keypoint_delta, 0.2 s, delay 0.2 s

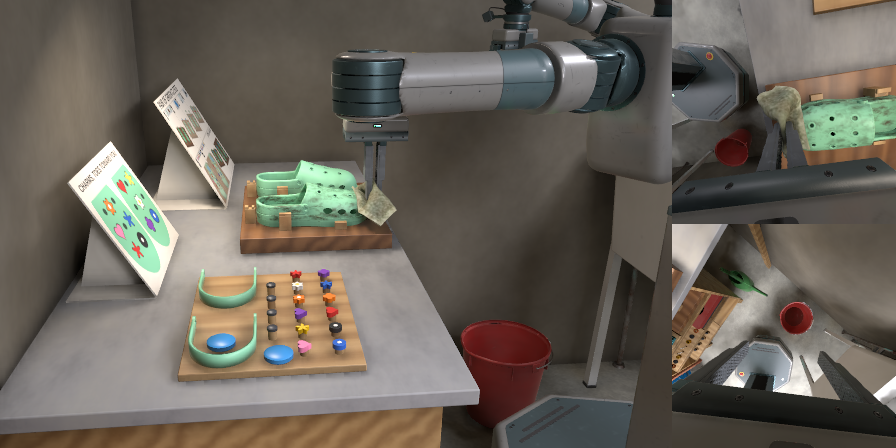R 461 253 1713, 0 100 0, 80 0 60, 128. L 81 402 1304, 0 100 4, -99 0 -10, 8. Base. Camera 501, 0 34 94, 100 0 0

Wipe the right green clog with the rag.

R500499498 L454504434500495536491495535 B500500500
